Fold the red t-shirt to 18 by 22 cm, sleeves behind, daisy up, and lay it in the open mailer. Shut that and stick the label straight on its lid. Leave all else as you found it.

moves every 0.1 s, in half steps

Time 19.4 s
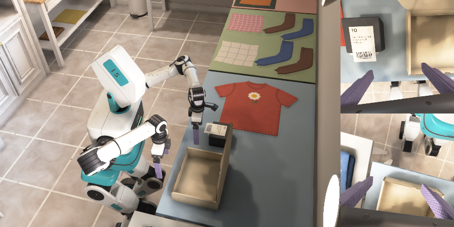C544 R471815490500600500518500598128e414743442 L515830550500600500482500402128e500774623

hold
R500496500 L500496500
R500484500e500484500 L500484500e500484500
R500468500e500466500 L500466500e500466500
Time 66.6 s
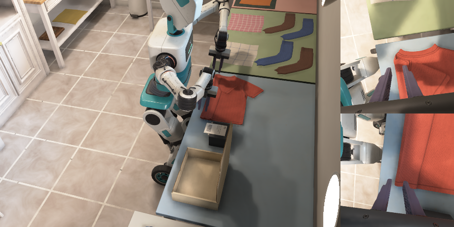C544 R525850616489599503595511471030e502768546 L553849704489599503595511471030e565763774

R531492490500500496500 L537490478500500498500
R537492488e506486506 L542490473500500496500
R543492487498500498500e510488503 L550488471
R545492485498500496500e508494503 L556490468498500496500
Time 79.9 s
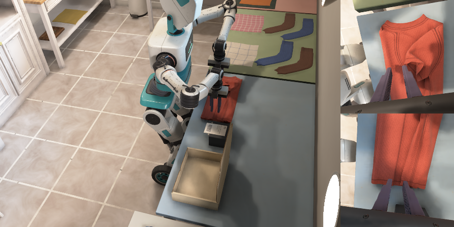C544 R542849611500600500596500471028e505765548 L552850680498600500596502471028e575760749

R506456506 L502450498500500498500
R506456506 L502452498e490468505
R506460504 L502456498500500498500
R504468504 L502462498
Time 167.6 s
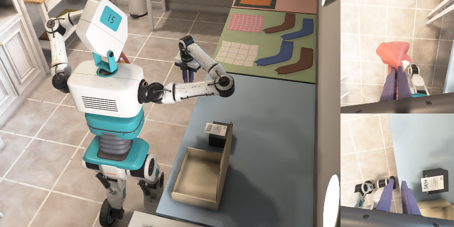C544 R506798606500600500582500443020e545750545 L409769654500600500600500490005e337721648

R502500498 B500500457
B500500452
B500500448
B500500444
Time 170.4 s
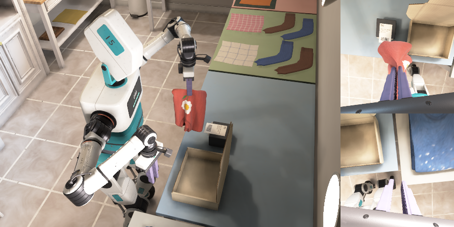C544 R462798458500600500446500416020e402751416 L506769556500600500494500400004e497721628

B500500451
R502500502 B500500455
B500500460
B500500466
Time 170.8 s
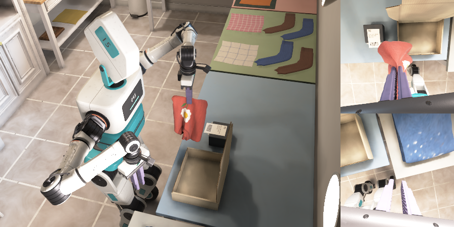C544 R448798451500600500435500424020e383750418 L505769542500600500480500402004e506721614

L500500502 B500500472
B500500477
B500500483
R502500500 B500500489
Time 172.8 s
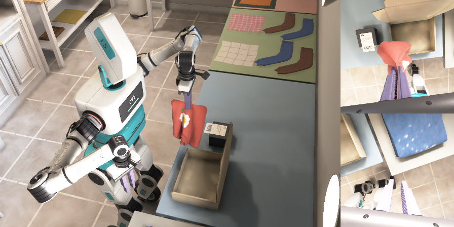C544 R440798448500600500429500429020e373750421 L503769534500600500472500404004e511721607

hold
hold
hold
hold
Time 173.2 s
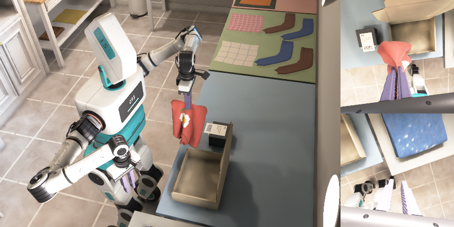C544 R440798448500600500429500429020e373750421 L503769534500600500472500404004e511721607

hold
hold
hold
hold
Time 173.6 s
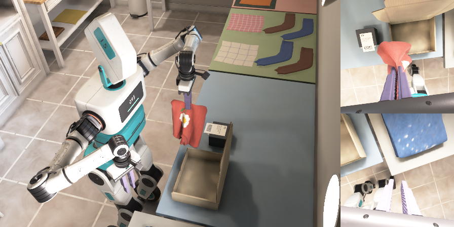C544 R440798448500600500429500429020e373750421 L503769534500600500472500404004e511721607

hold
hold
hold
hold
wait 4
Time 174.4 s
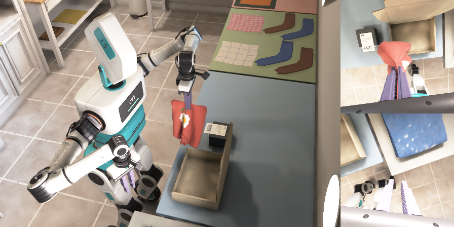C544 R440798448500600500429500429020e373750421 L503769534500600500472500404004e511721607

L501500490
L501502480498500500500
L500502474496500500500
L502502474
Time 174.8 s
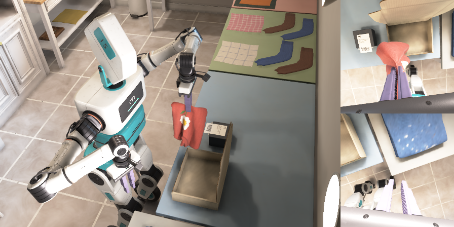C544 R440798448500600500429500429020e373750421 L504769530500600498473498404004e511722604

L502502472496502502500
L502504468494502502500
L504504462494500500500
L503506458494500500500
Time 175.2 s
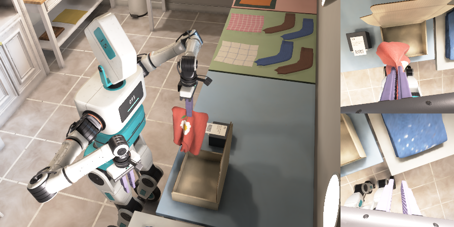C544 R440798448500600500429500429020e373750421 L504770523499600495472495404004e511722599

L503508454494502500500
L503508450492502502500
L503508446492500502500
L504510444492500502500
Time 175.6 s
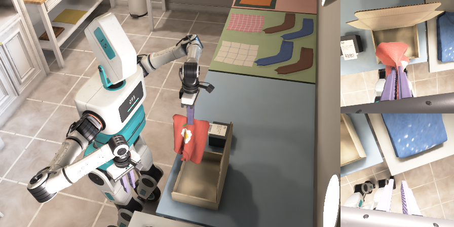C544 R440798448500600500429500429020e373750421 L505772513497600491472491404004e511724591

L504512440490500501500e496506464
L502514438490500501500e494506466
L502516438488502503500e496512464
L502518438488502503500
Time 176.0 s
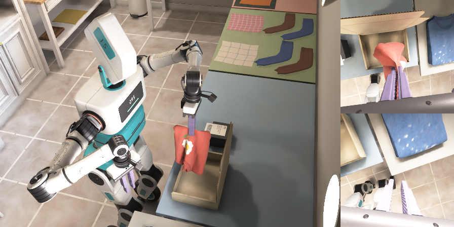C544 R440798448500600500429500429020e373750421 L506776498495599484472483406004e510726583

L502520440488500503500
L500520442488500503500
L501520444488500503500
L501522448488500503500
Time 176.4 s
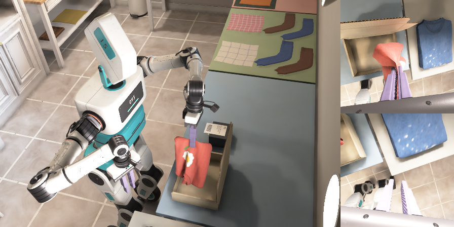C544 R440798448500600500429500429020e373750421 L506780485492597476472475407004e509730575

L499524452490502503500
L497524456492500500500
L498524460492500500500
L498524466494500500500
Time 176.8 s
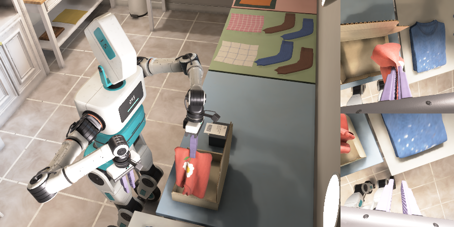C544 R440798448500600500429500429020e373750421 L506786476491595471472470409004e508735570

L498524470494500502500
L498524470494500502500
L498526474494500500500
L499524478494500500500
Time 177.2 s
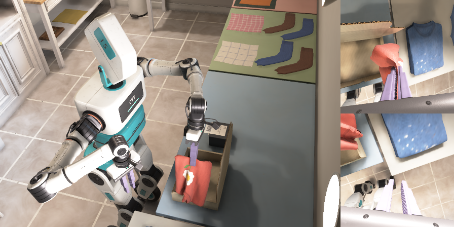C544 R440798448500600500429500429020e373750421 L505792470490594468472467410004e507739566

L497520482
L497518484496500500500
L497516486496500500500
L499516490
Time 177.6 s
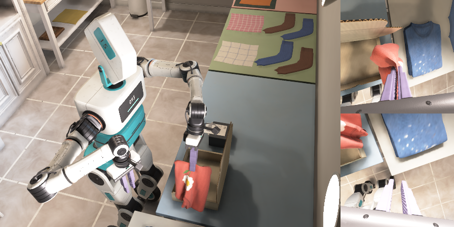C544 R440798448500600500429500429020e373750421 L505796467490593466473464411004e507741564

L500514492496500502500
L500512492
L500510494
L498510494498500500500
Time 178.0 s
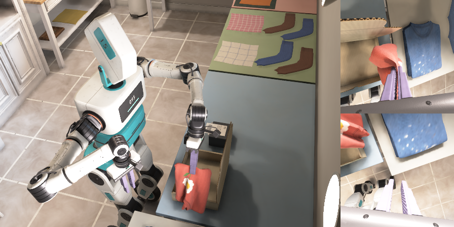C544 R440798448500600500429500429020e373750421 L505798465489593465473463411004e508743564

hold
hold
hold
L500500500
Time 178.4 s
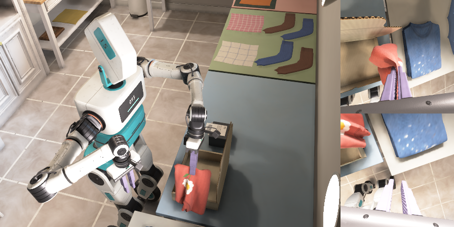C544 R440798448500600500429500429020e373750421 L505799465489593464473462411004e508744564

hold
hold
hold
hold
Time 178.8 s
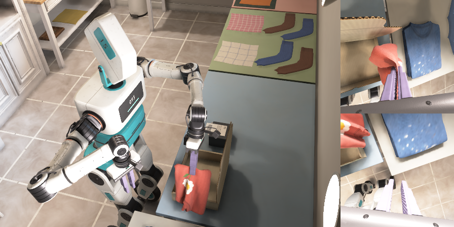C544 R440798448500600500429500429020e373750421 L505799465489593464473462411004e508744564

hold
hold
hold
hold
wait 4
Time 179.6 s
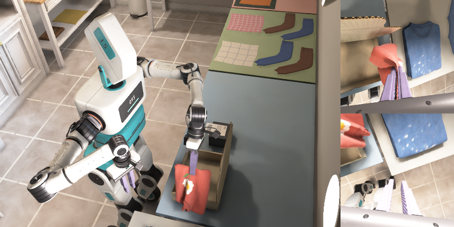C544 R440798448500600500429500429020e373750421 L505799465489593464473462411004e508744564

L500506500
L500510500
L500514500
L500514500
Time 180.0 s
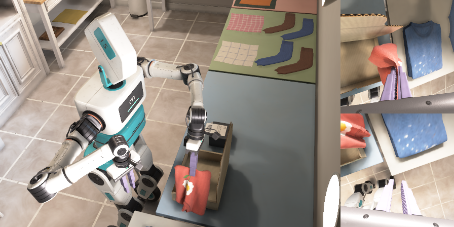C544 R440798448500600500429500429020e373750421 L505801465489593464473463411004e508745564

L502514500
L502514500
L500514500
L500516502
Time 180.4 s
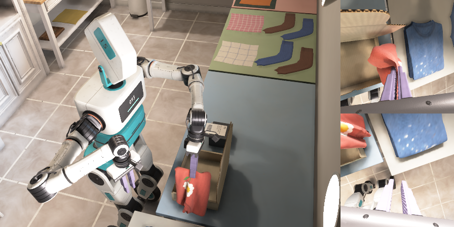C544 R440798448500600500429500429020e373750421 L505804465489593464473462411004e509746564

L500516502
L500516502
L502518502
L502520502
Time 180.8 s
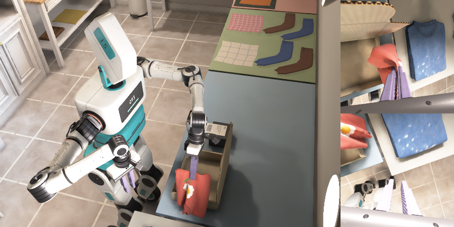C544 R440798448500600500429500429020e373750421 L505808466489593464473462411004e509748565

L500520504
L500518504
L500518504
L502518504
